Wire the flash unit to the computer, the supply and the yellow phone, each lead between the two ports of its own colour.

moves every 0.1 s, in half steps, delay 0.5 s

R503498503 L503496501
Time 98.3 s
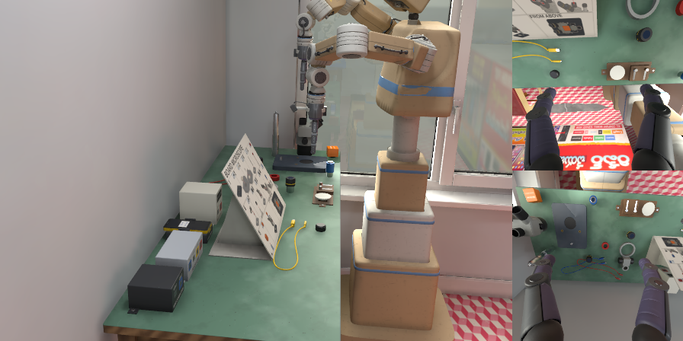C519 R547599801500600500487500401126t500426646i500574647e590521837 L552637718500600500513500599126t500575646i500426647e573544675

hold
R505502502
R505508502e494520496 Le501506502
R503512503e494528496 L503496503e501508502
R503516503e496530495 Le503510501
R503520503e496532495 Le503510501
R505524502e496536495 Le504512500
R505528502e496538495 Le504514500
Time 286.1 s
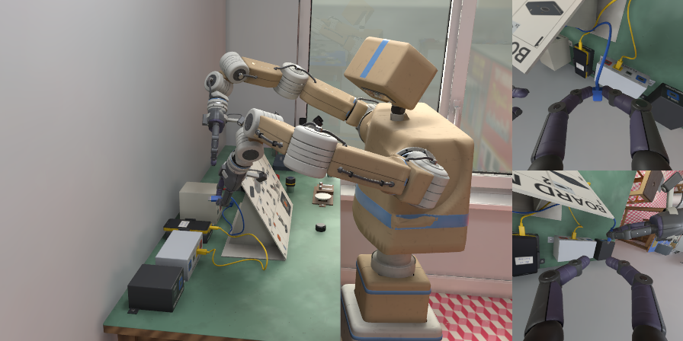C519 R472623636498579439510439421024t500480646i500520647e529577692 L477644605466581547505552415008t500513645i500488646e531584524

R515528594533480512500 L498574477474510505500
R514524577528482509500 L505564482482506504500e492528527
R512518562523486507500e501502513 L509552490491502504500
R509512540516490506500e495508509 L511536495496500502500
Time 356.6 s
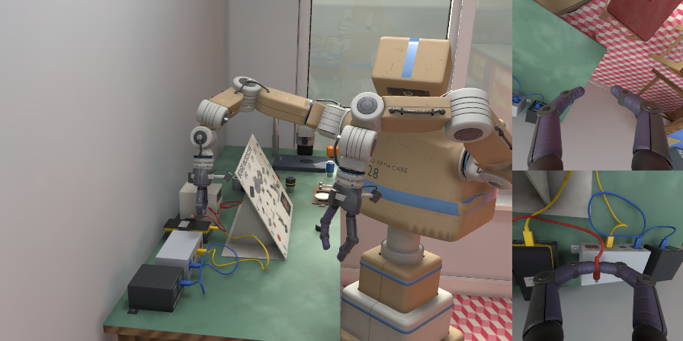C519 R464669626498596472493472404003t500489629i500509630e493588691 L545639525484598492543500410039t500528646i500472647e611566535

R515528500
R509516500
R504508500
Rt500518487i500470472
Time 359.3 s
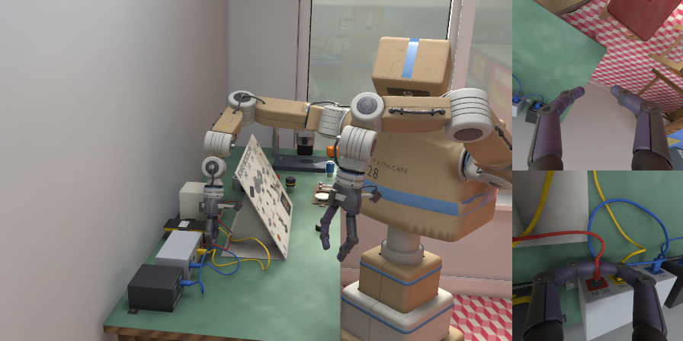C519 R470689622498594466487466407003t500489629i500509630e491600693 L545639525484598492543500410039t500528646i500472647e611566535

R485498505
R482498504
R482498504
R486498504
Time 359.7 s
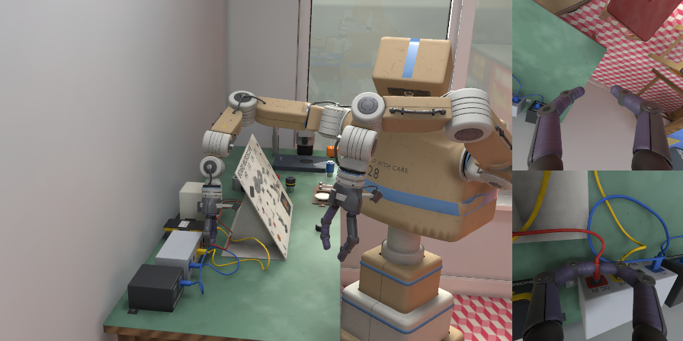C519 R469689623498594466487466407003t500489629i500509630e491600693 L545639525484598492543500410039t500528646i500472647e611566535

hold
hold
hold
R495496502
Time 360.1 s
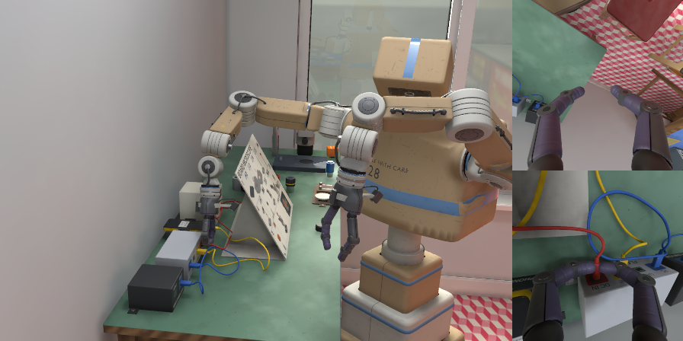C519 R467689623498594466487466407003t500489629i500508630e491600692 L545639525484598492543500410039t500528646i500472647e611567536

R499496503
hold
R501496502
hold
R503496503
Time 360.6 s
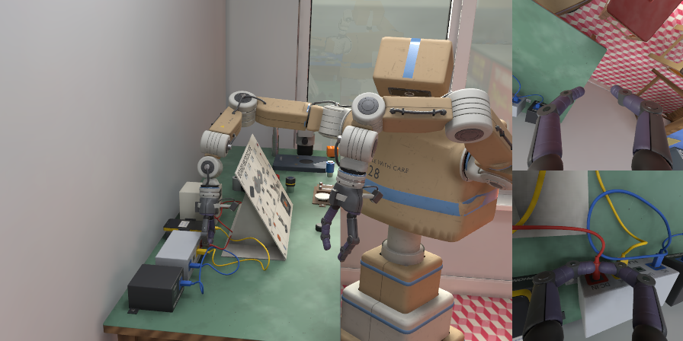C519 R467689623498594466487466407003t500489629i500508630e491600692 L545639525484598492543500410039t500528646i500472647e611567536

hold
hold
R504498500
R507498501
R503496501
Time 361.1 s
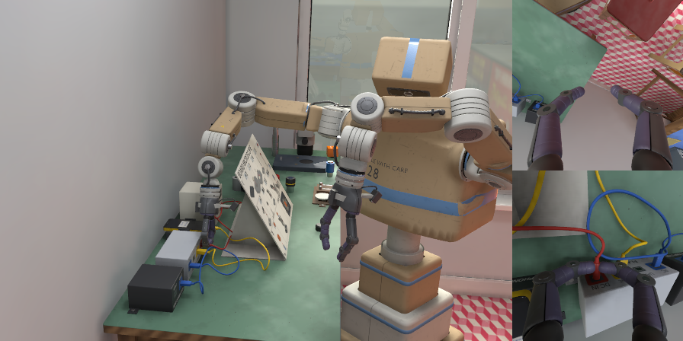C519 R467689623498594466487466407003t500489629i500508630e491600693 L545639525484598492543500410039t500528646i500472647e611566535

hold
hold
hold
hold
hold
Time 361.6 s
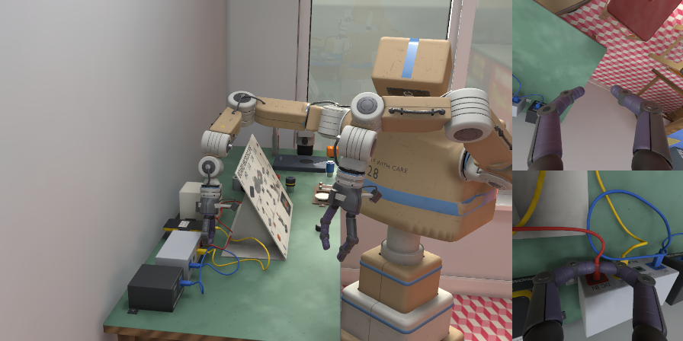C519 R467689623498594466487466407003t500489629i500509630e491600693 L545639525484598492543500410039t500528646i500472647e611566535

R504498500
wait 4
Rt500511493i500481488
Rt500501500i500499500
Rt500498500i500501500
Rt500496500i500504500
Rt500491499i500509499
Rt500491500i500510499
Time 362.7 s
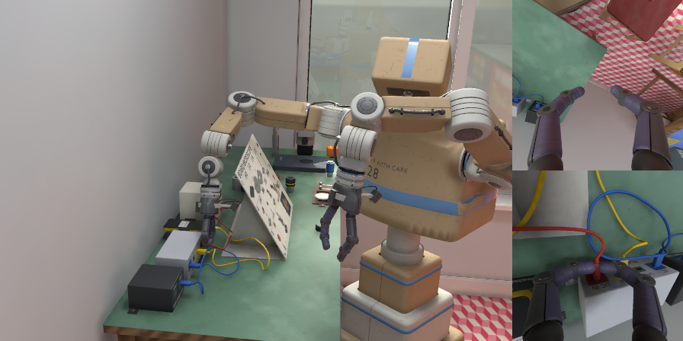C519 R467689623498594466487466407003t500489629i500509630e491600693 L545639525484598492543500410039t500528646i500472647e611566535

Rt500496500
Ri500503500
hold
Ri500499500
